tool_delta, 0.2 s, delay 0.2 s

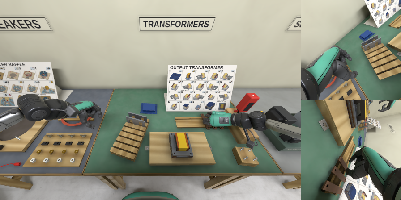R 334 538 380, -1 76 64, -100 1 -2, 13, tips 15 27 124, 16 67 125, 6 43 74, -10 40 66, -21 39 60. L -245 416 296, 17 98 -4, -26 1 -97, 26, tips 15 -18 125, 15 -75 126, 6 -43 74, -10 -40 66, -22 -39 60. Base. Head 0 42. Camera 585, 0 70 72, 100 0 0

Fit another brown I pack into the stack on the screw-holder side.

R508502509500500500499t500500500i499500500m500500500r500500500l500500500 L500500500500500500499t500500500i500500500m500500500r500500500l500500500 B500500500
